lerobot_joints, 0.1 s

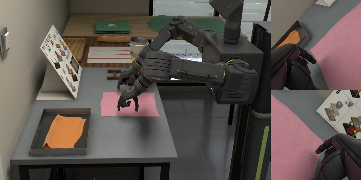R joints 107 76 -125 130 -137 57 -106, 456 -286 34, 2 0 -100, 100 -5 2, 45, tips 13 0 105, 13 78 106, 6 36 63, -8 34 56, -18 33 50. L joints 103 8 -116 110 55 -72 111, 463 -54 35, 1 0 -100, -100 5 -1, 44, tips 12 0 104, 13 -78 105, 5 -36 62, -8 -34 55, -18 -32 50. Torso joints 624. Base. Camera 561 1443 795, -8 -91 -41, -100 8 2
{"right_j1.pos": 106.8, "right_j2.pos": 75.9, "right_j3.pos": -124.6, "right_j4.pos": 130.3, "right_j5.pos": -137.1, "right_j6.pos": 57.0, "right_j7.pos": -106.1, "right_grip.pos": 56, "right_thumb_x.pos": 13.0, "right_thumb_y.pos": -0.2, "right_thumb_z.pos": 104.7, "right_index_x.pos": 12.6, "right_index_y.pos": 78.1, "right_index_z.pos": 105.7, "right_middle_x.pos": 5.6, "right_middle_y.pos": 36.4, "right_middle_z.pos": 62.6, "right_ring_x.pos": -8.2, "right_ring_y.pos": 33.6, "right_ring_z.pos": 55.8, "right_little_x.pos": -17.7, "right_little_y.pos": 32.9, "right_little_z.pos": 49.7, "left_j1.pos": 103.2, "left_j2.pos": 7.8, "left_j3.pos": -116.3, "left_j4.pos": 110.5, "left_j5.pos": 54.6, "left_j6.pos": -72.2, "left_j7.pos": 111.4, "left_grip.pos": 55, "left_thumb_x.pos": 12.5, "left_thumb_y.pos": -0.2, "left_thumb_z.pos": 104.4, "left_index_x.pos": 12.7, "left_index_y.pos": -78.1, "left_index_z.pos": 105.5, "left_middle_x.pos": 5.0, "left_middle_y.pos": -36.4, "left_middle_z.pos": 62.0, "left_ring_x.pos": -8.1, "left_ring_y.pos": -33.6, "left_ring_z.pos": 55.2, "left_little_x.pos": -17.5, "left_little_y.pos": -32.4, "left_little_z.pos": 49.7, "t1.pos": 624.2, "forward.pos": 0.0, "left.pos": 0.0, "turn_left.pos": 0.0}

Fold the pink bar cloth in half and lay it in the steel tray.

{"right_j1.pos": 104.3, "right_j2.pos": 78.1, "right_j3.pos": -126.3, "right_j4.pos": 130.4, "right_j5.pos": -140.3, "right_j6.pos": 55.1, "right_j7.pos": -106.1, "right_grip.pos": 56, "right_thumb_x.pos": 13.0, "right_thumb_y.pos": -0.2, "right_thumb_z.pos": 104.7, "right_index_x.pos": 12.7, "right_index_y.pos": 78.3, "right_index_z.pos": 105.7, "right_middle_x.pos": 5.6, "right_middle_y.pos": 36.4, "right_middle_z.pos": 62.7, "right_ring_x.pos": -8.2, "right_ring_y.pos": 33.7, "right_ring_z.pos": 55.8, "right_little_x.pos": -17.5, "right_little_y.pos": 32.9, "right_little_z.pos": 49.7, "left_j1.pos": 101.4, "left_j2.pos": 5.0, "left_j3.pos": -118.0, "left_j4.pos": 109.6, "left_j5.pos": 53.7, "left_j6.pos": -71.6, "left_j7.pos": 114.2, "left_grip.pos": 55, "left_thumb_x.pos": 12.5, "left_thumb_y.pos": -0.3, "left_thumb_z.pos": 104.5, "left_index_x.pos": 12.0, "left_index_y.pos": -79.0, "left_index_z.pos": 105.3, "left_middle_x.pos": 4.8, "left_middle_y.pos": -36.3, "left_middle_z.pos": 61.8, "left_ring_x.pos": -8.2, "left_ring_y.pos": -33.6, "left_ring_z.pos": 54.3, "left_little_x.pos": -17.3, "left_little_y.pos": -32.3, "left_little_z.pos": 49.7, "t1.pos": 622.9, "forward.pos": -0.1, "left.pos": 0.1, "turn_left.pos": 0.0}
